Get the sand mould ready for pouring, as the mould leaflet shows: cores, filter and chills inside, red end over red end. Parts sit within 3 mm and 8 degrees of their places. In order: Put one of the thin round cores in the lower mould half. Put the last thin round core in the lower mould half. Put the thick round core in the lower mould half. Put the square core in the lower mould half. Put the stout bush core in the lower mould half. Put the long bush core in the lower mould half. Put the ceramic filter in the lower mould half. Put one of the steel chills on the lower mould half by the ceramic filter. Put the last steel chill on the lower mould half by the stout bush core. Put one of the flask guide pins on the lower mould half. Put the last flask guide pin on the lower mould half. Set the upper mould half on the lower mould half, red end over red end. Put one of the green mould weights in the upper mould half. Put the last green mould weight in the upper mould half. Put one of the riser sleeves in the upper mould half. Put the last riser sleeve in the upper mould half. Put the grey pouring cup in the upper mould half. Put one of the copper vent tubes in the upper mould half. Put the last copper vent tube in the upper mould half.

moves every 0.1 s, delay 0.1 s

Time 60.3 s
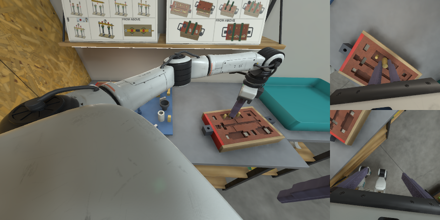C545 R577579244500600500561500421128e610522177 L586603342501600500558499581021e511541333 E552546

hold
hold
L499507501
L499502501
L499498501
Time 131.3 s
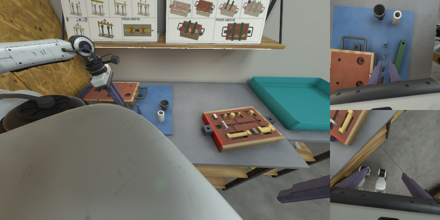C545 R576579243500600500561500421128e610521177 L446595354521598504520500402023e386524292 E552546

L515518504e504503515
L511519502e503502511
L506520500
L501518500
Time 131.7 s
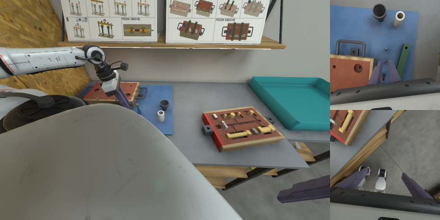C545 R576579243500600500561500421128e610521177 L452603355521598504520500402023e387526298 E552546

L500511500
hold
hold
L500500500500500500477
hold
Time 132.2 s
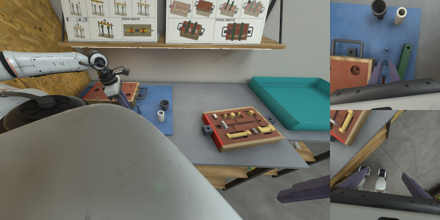C545 R576579243500600500561500421128e610521177 L452607355521598504520500402023e387526299 E552546

hold
hold
hold
hold
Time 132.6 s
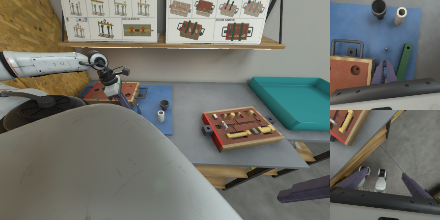C545 R576579243500600500561500421128e610521177 L452607355521598504520500402010e387526299 E552546

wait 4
L499491500
L499481500
L502469499
L507459497e500501500
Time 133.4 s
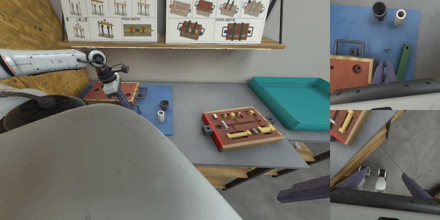C545 R576579243500600500561500421128e610521176 L452603355521598504520500402010e387525298 E552546

L518459494
L531467491
L542482487500501500500
L549494484
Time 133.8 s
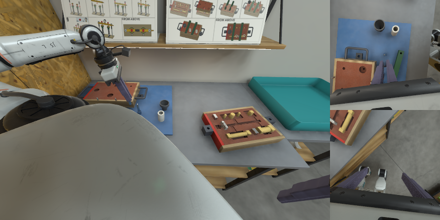C545 R576579243500600500561500421128e610521177 L460586353520598504520500402010e389525301 E552546

L551501484
L552503484
L552504483
L552504483500501499500
